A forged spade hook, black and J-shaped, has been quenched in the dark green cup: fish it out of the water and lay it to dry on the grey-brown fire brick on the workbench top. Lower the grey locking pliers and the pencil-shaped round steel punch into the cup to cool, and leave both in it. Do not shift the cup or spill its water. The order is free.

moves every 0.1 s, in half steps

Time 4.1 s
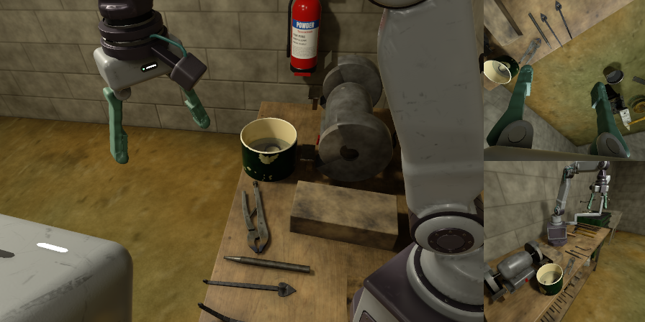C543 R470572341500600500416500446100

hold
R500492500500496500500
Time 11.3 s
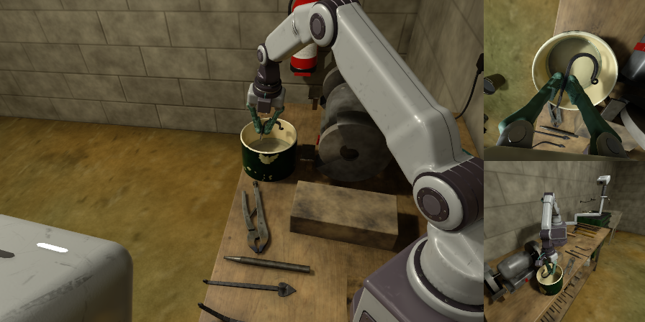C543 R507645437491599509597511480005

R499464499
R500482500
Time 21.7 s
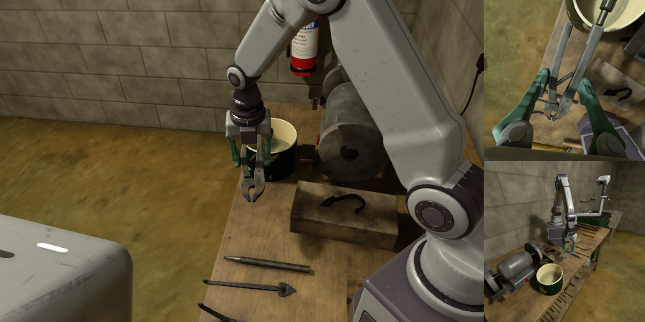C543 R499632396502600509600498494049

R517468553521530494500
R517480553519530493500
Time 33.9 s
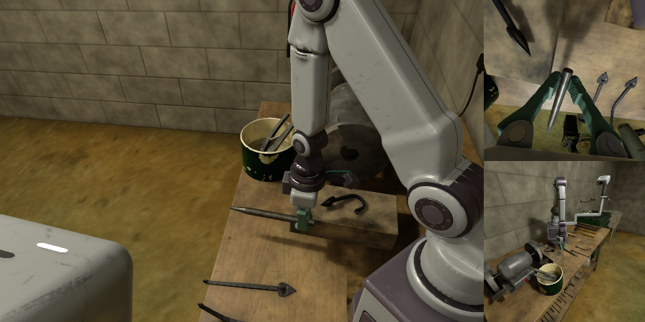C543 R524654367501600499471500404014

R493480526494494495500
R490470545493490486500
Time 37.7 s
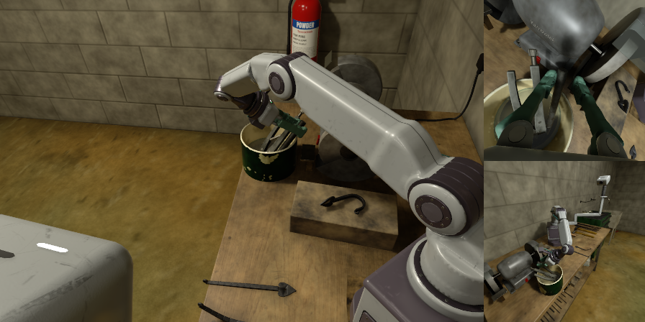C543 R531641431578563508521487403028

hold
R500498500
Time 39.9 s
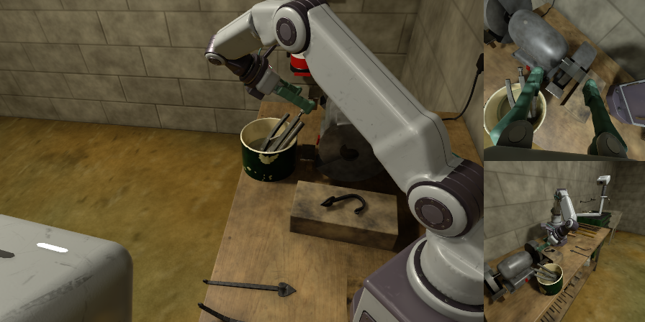C543 R530613421578562508521486403070

hold
hold
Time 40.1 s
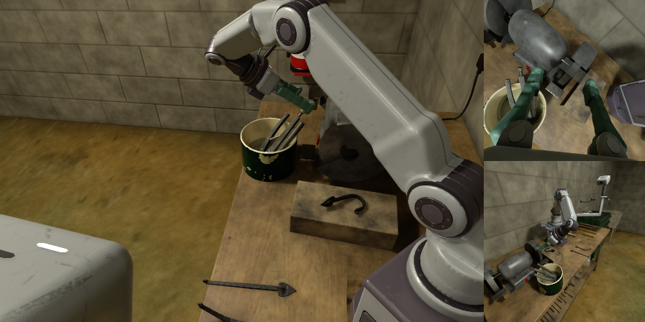C543 R530613421578562508521486403070

hold
hold
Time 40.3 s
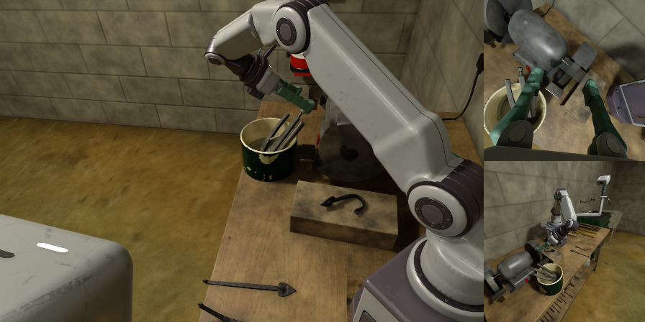C543 R530613421578562508521486403070

hold
hold
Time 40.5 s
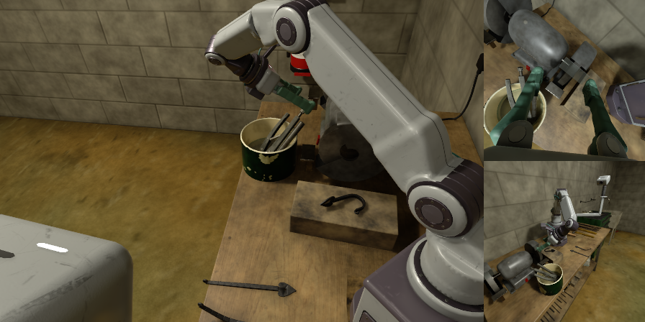C543 R530613421578562508521486403070

done
